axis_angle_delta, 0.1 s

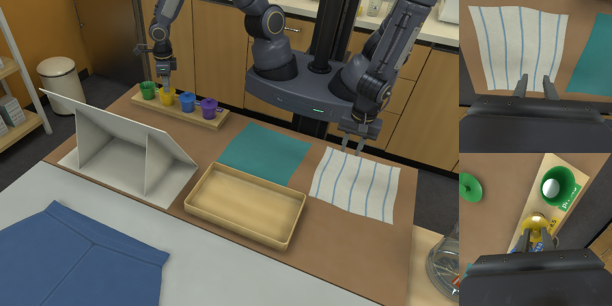R 255 -497 98, 0 0 -100, -86 -50 0, 23. L 300 197 112, 0 0 -100, 1 -100 0, 32. Base. Camera 1170 180 822, -66 -30 -69, -43 90 3

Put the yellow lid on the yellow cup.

right position: 0.0 0.0 -0.1; rotation: 0.65 -0.74 -0.17 0.2; gripper: 3.2
left position: 0.0 0.0 0.0; rotation: -1.00 0.07 0.02 0.1
base: 0.0 0.0 0.0
